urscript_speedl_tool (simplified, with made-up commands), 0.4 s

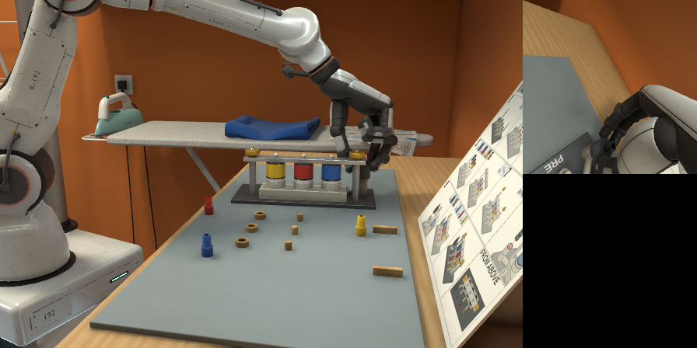R 207 237 972, 5 98 -19, 96 0 27, 27, tips 20 41 177, 34 91 178, 9 89 178, -14 57 94, -30 56 84. Base. Camera 320, 0 26 97, 100 1 0

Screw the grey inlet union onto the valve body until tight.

speedl(in_tool([-0.002, 0.003, 0.000, 0.24, 0.00, 1.11]), a=5)
rq_move(232)
set_thumb([0.003, 0.006, -0.002])
set_index([0.001, -0.003, 0.000])
set_middle([0.000, 0.000, 0.000])
set_ring([0.000, 0.000, 0.000])
set_little([0.000, 0.000, 0.000])
set_base([0.000, 0.000, 0.000])
